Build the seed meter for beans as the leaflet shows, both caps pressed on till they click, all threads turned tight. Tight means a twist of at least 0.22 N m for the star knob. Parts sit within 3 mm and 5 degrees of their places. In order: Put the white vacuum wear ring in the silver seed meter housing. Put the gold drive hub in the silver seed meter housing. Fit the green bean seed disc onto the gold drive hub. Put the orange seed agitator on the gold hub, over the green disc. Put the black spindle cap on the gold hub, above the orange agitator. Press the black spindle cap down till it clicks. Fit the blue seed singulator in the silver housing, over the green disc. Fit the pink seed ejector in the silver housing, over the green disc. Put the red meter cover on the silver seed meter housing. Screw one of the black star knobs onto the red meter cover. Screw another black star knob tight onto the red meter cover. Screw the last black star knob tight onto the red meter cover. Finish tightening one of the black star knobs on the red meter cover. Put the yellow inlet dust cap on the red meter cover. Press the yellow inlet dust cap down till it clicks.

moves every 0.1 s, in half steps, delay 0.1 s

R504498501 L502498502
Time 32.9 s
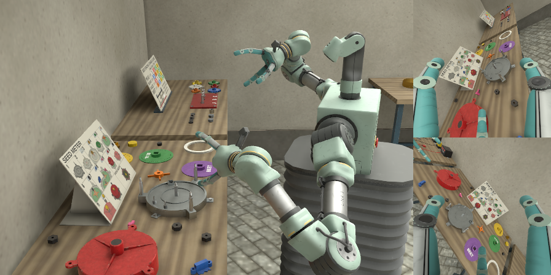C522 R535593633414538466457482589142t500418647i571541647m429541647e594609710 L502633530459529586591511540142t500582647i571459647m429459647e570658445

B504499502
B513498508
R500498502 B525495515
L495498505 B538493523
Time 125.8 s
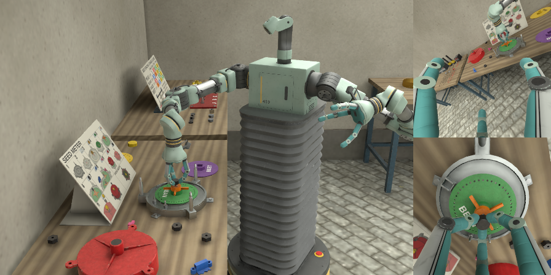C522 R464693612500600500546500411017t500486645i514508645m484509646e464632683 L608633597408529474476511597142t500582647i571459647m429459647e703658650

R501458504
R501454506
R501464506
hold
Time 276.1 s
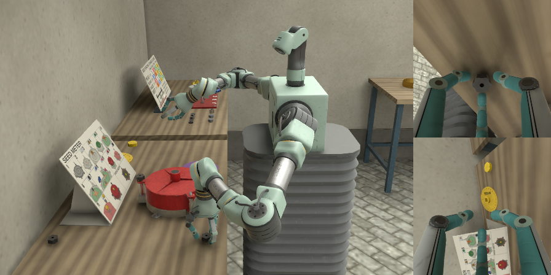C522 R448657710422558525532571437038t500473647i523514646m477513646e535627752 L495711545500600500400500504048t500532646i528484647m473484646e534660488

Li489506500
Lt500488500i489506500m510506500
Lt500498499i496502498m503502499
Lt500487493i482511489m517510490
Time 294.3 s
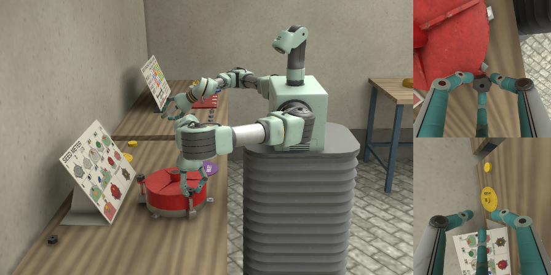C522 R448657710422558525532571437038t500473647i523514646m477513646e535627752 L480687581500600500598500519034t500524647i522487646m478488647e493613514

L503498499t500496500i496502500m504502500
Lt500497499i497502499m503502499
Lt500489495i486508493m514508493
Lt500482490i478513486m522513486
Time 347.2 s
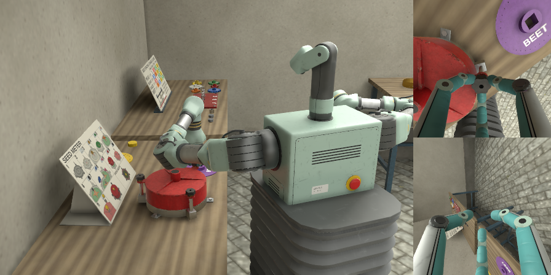C522 R620657677496558582452571448038t500473647i523514646m477513646e690627610 L483687641500600501531499595026t500519645i519488646m482489646e465648576

Lt500503500i502499500m498499500
Lt500504500i503499500m497499500
Li503499500m497499500
Lt500501500
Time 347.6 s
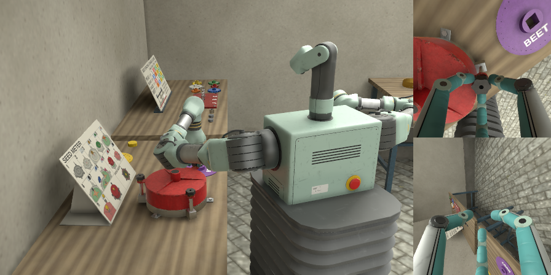C522 R620657677496558582452571448038t500473647i523514646m477513646e690627610 L483688641500600500530500595033t500523645i522487646m479487646e465648576

L500494497500492500500t500502501i502499500m498499500
L500492497500456500500t500503501m498499500
L499490498500412500500t500504501
L497492497500374500500t500503501
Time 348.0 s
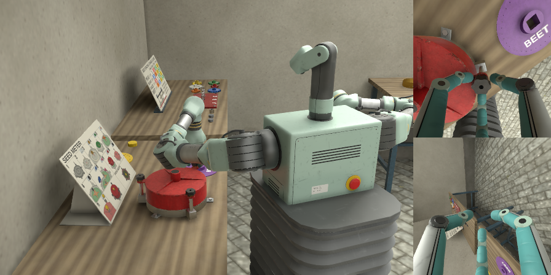C522 R620657677496558582452571448038t500473647i523514646m477513646e690627610 L483687641500600500522500598038t500526646i524486646m477486646e464647576

L497494497502354499500i501500500m499500500
L499494496502346499500
L500496497502344499500
L500496497500344500500e494472502
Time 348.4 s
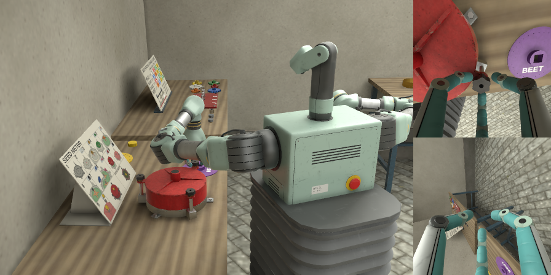C522 R620657677496558582452571448038t500473647i523514646m477513646e690627610 L483687641500600500451500587041t500529646i525486646m476486646e462641575

L500496497500344500500
L500498497500344500500
L500498497500344500500
L500498497500344500500
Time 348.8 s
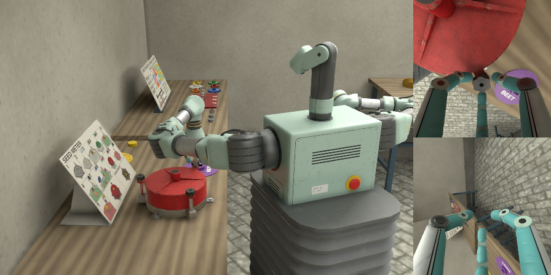C522 R620657677496558582452571448038t500473647i523514646m477513646e690627610 L483687641500600500403500525041t500529646i525486646m476486646e460636575

L497496497500344500500
L497496497500344500500
L497498497500344500500
L500498497500344500500
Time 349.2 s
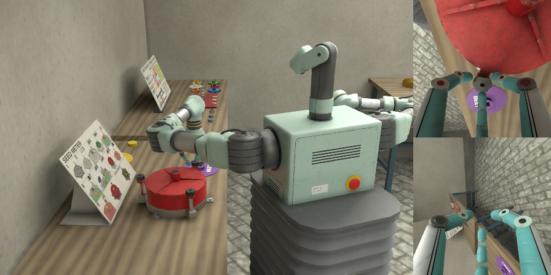C522 R620657677496558582452571448038t500473647i523514646m477513646e690627610 L483687641500600500415500448041t500529646i525486646m476486646e459631575

L500498497500344500500
L500496497500344500500
L499496498500344500500
L499496498500342500500
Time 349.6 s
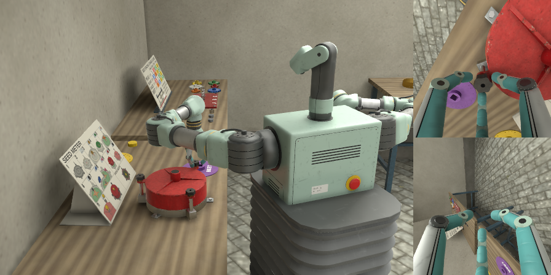C522 R620657677496558582452571448038t500473647i523514646m477513646e690627610 L483687641500600499478499402041t500529646i525486646m476486646e459625575

L500498497500342500500
L500496497501344502500e504476505
L499498496501344502500
L499496496501344502500
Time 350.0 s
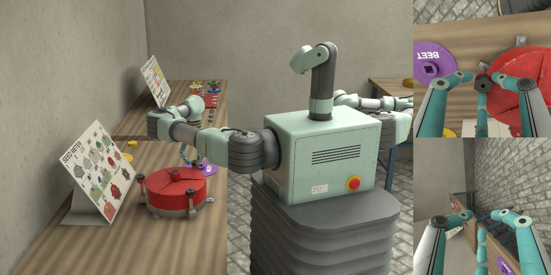C522 R620657677496558582452571448038t500473647i523514646m477513646e690627610 L483687641500600499556500417041t500529646i525486646m476486646e459621575

L499498496500344500500
L500496497502344499500
L500498497500352500500t500496500i497502500m503502500
L499498498500388500500t500495500i496502500
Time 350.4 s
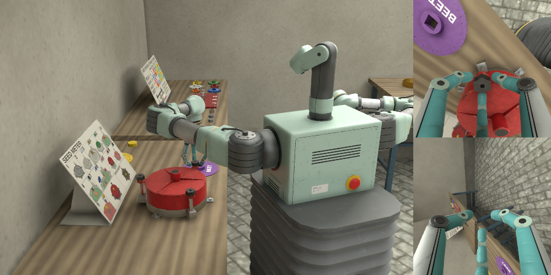C522 R620657677496558582452571448038t500473647i523514646m477513646e690627610 L483687641500600500598500482041t500528646i525486646m476486646e459616575

L499498498500430500500t500495500m504502500
Lt500495500i496502500m504502500
Lt500496500i496502500
L500496497t500498499i497502499m503502499
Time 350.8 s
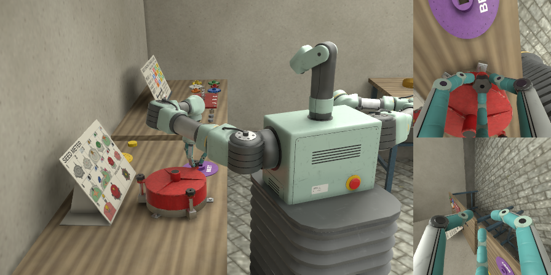C522 R620657677496558582452571448038t500473647i523514646m477513646e690627610 L483687641500600500598500521030t500522647i520488646m479488646e460614576

Lt500489495i486508493m514509493
Lt500483491i480512487m522513487
Lt500482491i479512487m523514486
hold
